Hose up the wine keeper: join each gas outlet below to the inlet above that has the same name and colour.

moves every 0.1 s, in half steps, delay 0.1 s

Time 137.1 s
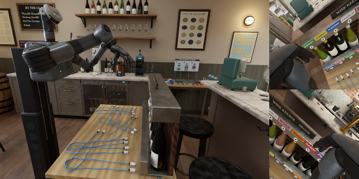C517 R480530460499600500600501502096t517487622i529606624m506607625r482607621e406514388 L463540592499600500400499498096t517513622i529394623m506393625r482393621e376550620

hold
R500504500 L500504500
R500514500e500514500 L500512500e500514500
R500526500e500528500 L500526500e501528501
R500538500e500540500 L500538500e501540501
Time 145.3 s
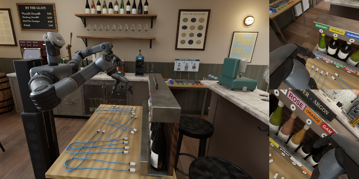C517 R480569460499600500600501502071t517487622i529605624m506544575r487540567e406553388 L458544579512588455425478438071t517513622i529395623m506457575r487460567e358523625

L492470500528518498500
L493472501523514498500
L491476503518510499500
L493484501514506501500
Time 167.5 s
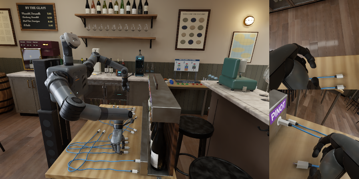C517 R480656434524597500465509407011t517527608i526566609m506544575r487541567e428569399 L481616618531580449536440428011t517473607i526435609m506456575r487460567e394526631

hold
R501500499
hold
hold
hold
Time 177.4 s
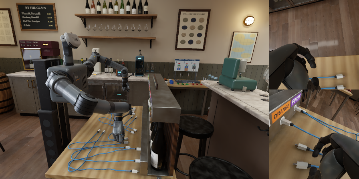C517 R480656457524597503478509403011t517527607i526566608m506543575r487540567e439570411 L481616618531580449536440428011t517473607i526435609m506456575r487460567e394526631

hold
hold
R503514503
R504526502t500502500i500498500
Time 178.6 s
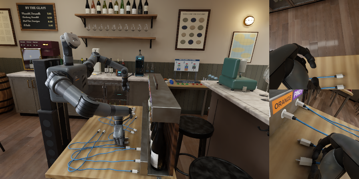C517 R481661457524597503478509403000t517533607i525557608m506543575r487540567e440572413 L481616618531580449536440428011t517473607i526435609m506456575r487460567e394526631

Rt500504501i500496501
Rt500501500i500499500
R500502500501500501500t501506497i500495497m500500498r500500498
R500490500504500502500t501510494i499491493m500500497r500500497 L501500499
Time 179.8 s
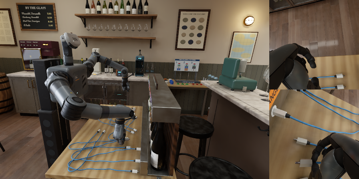C517 R482654459525584549456555429000t516536607i525554608m506544567r487541559e424569396 L481616618531580449536440428011t517473607i526435609m506456575r487460567e394526631

R521490505526512498500t503512494i499488493m500500497r500501498
R515492505514506501500t503511495i499490494m500501498
R507498502506502500500t503507497i500494497m500501498r500501499
R501500501t503505498i500495498r500501499
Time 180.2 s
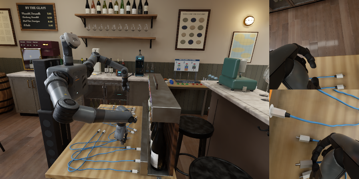C517 R485653460528577557452563439000t515537607i525553608m506544564r487542557e422570395 L481616618531580449536440428011t517473607i526435609m506456575r487460567e394526631

Rr500501499
hold
hold
hold
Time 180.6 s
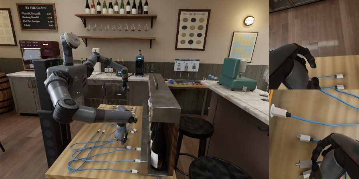C517 R485653460529577557453563439000t516536607i525554609m506545563r486543556e422570395 L481616618531580449536440428011t517473607i526435609m506456575r487460567e394526631

R497500500
hold
hold
hold
R523502498500502500500
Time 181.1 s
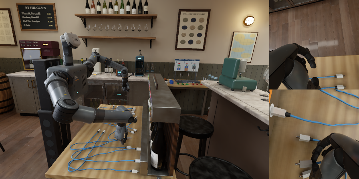C517 R485653460528577557453563439000t516536607i525554609m506545563r486543556e422570395 L481616618531580449536440428011t517473607i526435609m506456575r487460567e394526631

R543504496501506501500
R554506496501508501500
R558506495503510500500
R548504496503508500500t503507497i500493496
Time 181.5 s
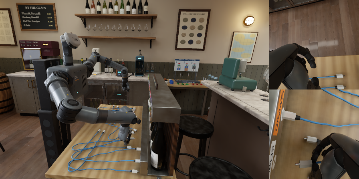C517 R494654460530577557450563441000t516536607i525554609m506545563r486543556e427573399 L481616618531580449536440428011t517473607i526435609m506456575r487460567e394526631

R533502497t503508497
R523500498500502500500t503507497
R517500498500502497500t502506498i499494497
R516498499503500494500
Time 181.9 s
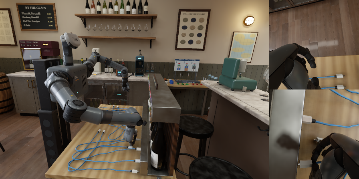C517 R501654459532576557447564444000t515536607i525554609m506545563r486543556e429574402 L481616618531580449536440428011t517473607i526435609m506456575r487460567e394526631

R518494499503498492500t503507497i499493496
R523494501503498492500t504509496i500491495
R525494501t504509496i499489494
R528494504t504510495i499488493
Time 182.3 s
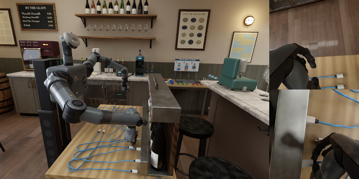C517 R502654459534574558450567445000t514538607i525555610m506545563r486543556e429574402 L481615617531580449536440428011t517473607i526435609m506456575r487460567e395526631

R532492503t505510495i499486492 L503502503
R530492503t505510495i499485491
R528492504
R523496504
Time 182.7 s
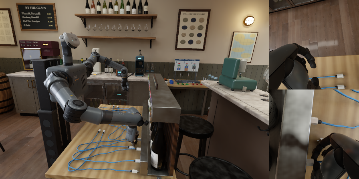C517 R504654459534574558450567445000t514540606i525556610m506545563r486543556e430574403 L481615618531580449535440428011t517473607i526435609m506456575r487460567e394526631

hold
hold
R514498503
R500500503
R494500503t504507496i499487492m500500501r500500501
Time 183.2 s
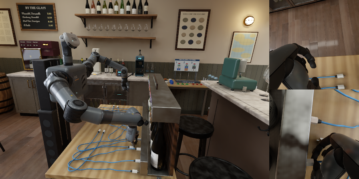C517 R504654459535573558450567445000t514540606i525556610m506545563r486543556e429574402 L481615618531580449536440428011t517473607i526435609m506456575r487460567e394526631

R496500501t503499499i500497496m500499505r500499505 L503502500
Rt503491501i501507499m500501508r500500507 L501500499
Rt502489502i501510500m500500509r500498508
Rt502488502i501511500m500500507r500498506
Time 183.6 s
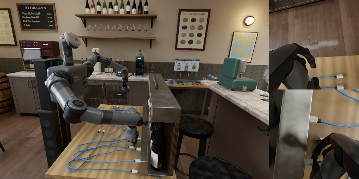C517 R503653460535573559451568445000t517535606i525558608m506544569r487542562e429574401 L481616618531580449536440428011t517473607i526435609m506456575r487460567e394526632

R499502496t501493501i501509500 L501500499
R499504496t500498500
Ri500505501
hold
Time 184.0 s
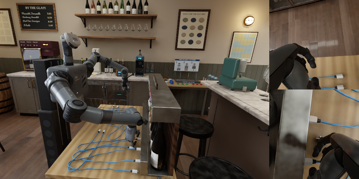C517 R503653460535573558452567444013t517526608i526567608m506544575r487540566e429573401 L481616618531580449536440428011t517473607i526435609m506456575r487460567e395526632

Rt500501500i500503501
R490498493i500502501
R482486484 L497498500
R464478487i500500501 L497498500
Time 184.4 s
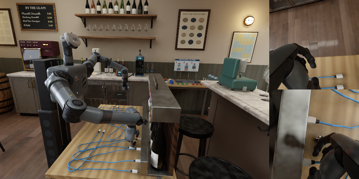C517 R501651457535573558451567444013t518527608i526569609m506544575r487540566e427572400 L481616618531580449536440428011t517473607i526435609m506456575r487460567e394526631

R442474502500496500500i500498500
R427480518493482501500i500497500
R424486533484464501500i500497499
R429492538479454501500
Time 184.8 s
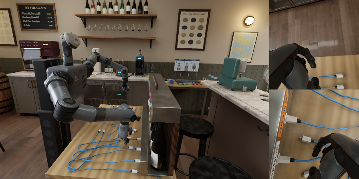C517 R487648461527577558460564435011t518527608i526566609m506544575r487540566e423568395 L481616617531580449536440428011t517473607i526435609m506456575r487460567e395526631

R436496534477452499500
R441496530477452496500 L499500501
R442496529476452495500
R445496529478452493500
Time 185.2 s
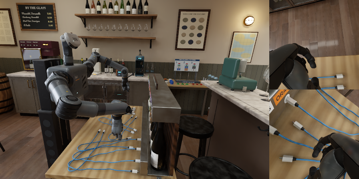C517 R471647469507587549493549413011t518527608i526566609m506544575r487540566e426566396 L481616618531580449536440428011t517473607i526435609m506456575r487460567e394526631

R448496526479452492500 L501500499
R448496526479452489500
R449496528482452487500
R446496531484452485500
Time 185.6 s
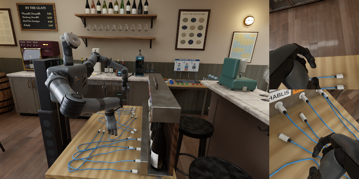C517 R460646474500593537530535411011t518527608i526565609m506544575r487540566e429564399 L481616618531580449536440428011t517473607i526435609m506456575r487460567e394526631

R446496531482452484500
R444498530485452481500
R441500533488452481500
R441514533488454481500
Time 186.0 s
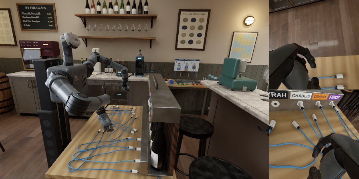C517 R449646480501596527561521423011t518527608i526565609m506544575r487540566e434566403 L481616618531580449536440428011t517473607i526435609m506456575r487460567e394526631

R445530532491456481500e530524541
R458542525495466486500e532516544
R478546512499480490500e527506538
R494536503499490496500e519500526
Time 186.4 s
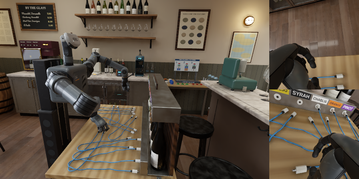C517 R440655485506597524580509441011t518527608i526565609m506544575r487540566e440569412 L481616618531580449536440428011t517473607i526435609m506456575r487460567e394526631

hold
R500502497500500500500
hold
R500500500
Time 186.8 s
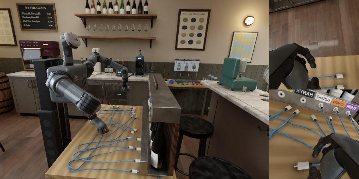C517 R440656485506597523581509442011t518527608i526565609m506544575r487540566e441569413 L481616618531580449536440428011t517473607i526435609m506456575r487460567e394526631

R501508501500492500500
R501520501500480500500t500499500
R503526500500476500500t500504500i500495500
R501524501500478500500
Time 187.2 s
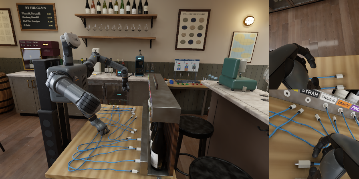C517 R441660485503597524587509452010t517527608i526564609m506544575r487540566e441568413 L481616618531580449536440428011t517473607i526435609m506456575r487460567e394526631

R501516501500484500500i500495500
Rt500503500i499495500
Ri499495500
Rt500502500i500495500
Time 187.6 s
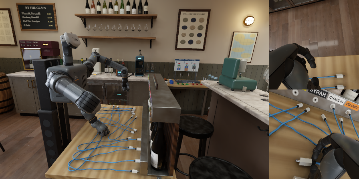C517 R441662485501597524590509458001t517532608i525557608m506544575r487540566e441567412 L481616618531580449536440428011t517473607i526435609m506456575r487460567e394526631

Rt500503500i500496501
Rt500503500i500496501
Rt500499500i500501500
Rt501504497i500496497m500500499r500500499
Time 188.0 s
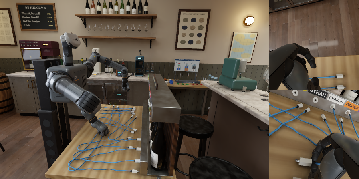C517 R441661485502597524590509458000t517533608i525554609m506544575r487540566e442567413 L481616618531580449536440428011t517473607i526435609m506456575r487460567e394526631

Rt501509495i499492494m500500497r500500497
Rt502512495i499490494
Rt502512495i499490494m500500497r500500497
R498490504i499490495m500500497r500500497
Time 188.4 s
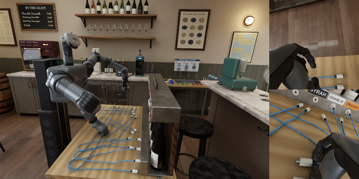C517 R441662485502597524590509458000t517536606i525553607m506544571r487540563e442567413 L481616618531580449536440428011t517473607i526435609m506456575r487460567e394526631

R502472511m500500497r500500497
R513462534t502509497i499491496m500500497r500500497
R522466562t502505498i500495498m500500497r500500497
R529474585500506503500t502505498m500500497
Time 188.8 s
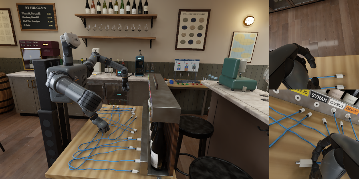C517 R444655495501597524590509457000t516535607i524553608m506544567r487540559e445566417 L481616618531580449536440428011t517473607i526435609m506456575r487460567e394526631

R536480598501516507500t502506498m500500497r500501498
R539484592501532513500t502508497i499493496m500500497
R540488575504544519500t502509497i499492496m500501498r500501499
R543490553508550520500t502510496i499491495r500501499
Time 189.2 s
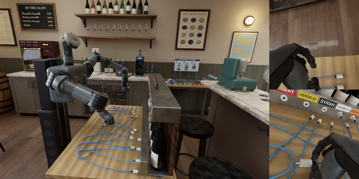C517 R451652512498597525577518439000t516535607i524553608m506544564r487541558e450574433 L481616618531580449536440428011t517473607i526435609m506456575r487460567e394526631

R551492532508552520500t503512495i499489494r500501499
R556494513511554520500t503513494i499488493r500501499
R557496499512554519500i499488492r500501499e487526495
R553498486515554516500t504513493
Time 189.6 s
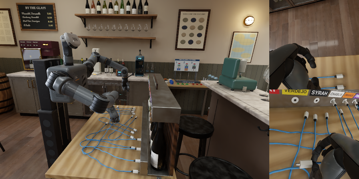C517 R464650516495594535538534414000t515536607i524552609m506545564r486542556e448580436 L481616618531580449536440428011t517473607i526435609m506456575r487460567e394526631

R549498479516552515500i499488492
R548500472517552512500
R544500468517554512500
R542502463519554512500
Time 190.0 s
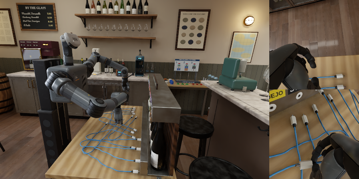C517 R473650511501589546503546411000t515536607i524552608m506545564r486543556e444583430 L481616618531580449536440428011t517473607i526435609m506456575r487460567e394526631

R540502460521552508500
R536504453521552505500t504513494i499488493m500500499
R533506445521552505500t504511495i499489494
R529508435520548504500t504510496i499491495e455516446
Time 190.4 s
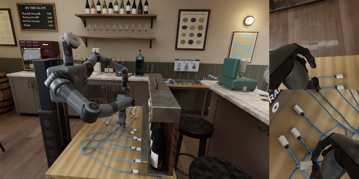C517 R482651501517581556467558426000t514536607i524552609m506545563r486543556e438586420 L481616618531580449536440428011t517473607i526435609m506456575r487460567e394526631

R525510425517540501500t504509496e451512444
R517510427510524499500t504508497i500492496
R511508438t504507497i500494496
R507506461500502500500
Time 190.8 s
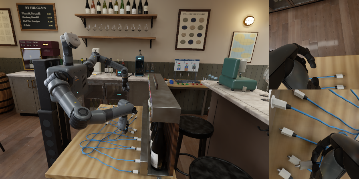C517 R487653485529577558453564439000t515535608i524552609m506545563r486543556e429587410 L481616618531580449536440428011t517473607i526435609m506456575r487460567e395526631

hold
hold
hold
R520502498500502503500
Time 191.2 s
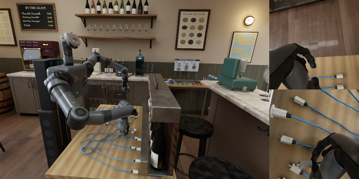C517 R487653484529577557453563439000t515535608i524553609m506545563r486543556e428587409 L481616618531580449536440428011t517473607i526435609m506456575r487460567e394526631

R543504496501506504500
R554506496503508503500
R555508495503508503500
R545504496503506503500t503509496i499492495
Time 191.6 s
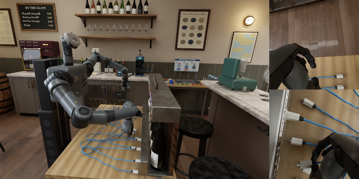C517 R499655483529577557448563443000t515535608i524553609m506545563r486543556e433587414 L481616618531580449536440428011t517473607i526435609m506456575r487460567e394526631

R533502497501504501500t503508497i499493496
R521502497t503507497
R516500499501502499500
R514496501502502493500
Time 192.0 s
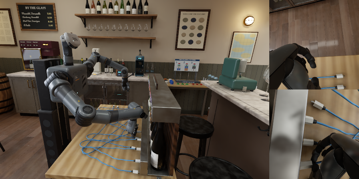C517 R502655483530576557446563444000t514536608i524553609m506545563r486543556e435587417 L481616618531580449536440428011t517473607i526435609m506456575r487460567e394526631

R518494499503500489500t504508496i500492495
R524494499503500489500t504509496i499490494
R527494500502500490500t504509496i499488493
R532492503t505510496i499486492
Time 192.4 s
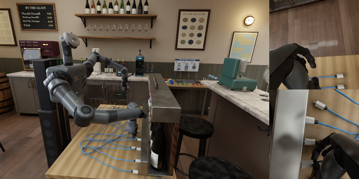C517 R503654483534574558450567445000t514539606i525555610m506545563r486543556e434587415 L481615617531580449535440428011t517473607i526435609m506456575r487460567e395526631

R537492504t505510495i499485491 L504504502
R537492507i499484491
R535494508
L508506503
